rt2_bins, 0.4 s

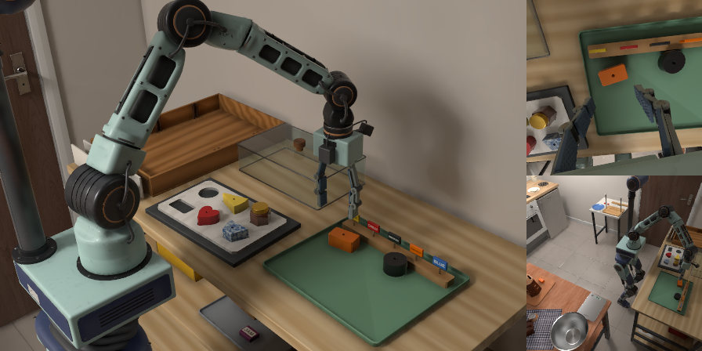R 528 -137 133, 0 0 -100, 14 -99 0, 75. Base. Camera -410 -1037 947, 55 68 -49, 76 -65 -5

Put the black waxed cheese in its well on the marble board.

0 145 58 122 129 129 134 116 128 128 128
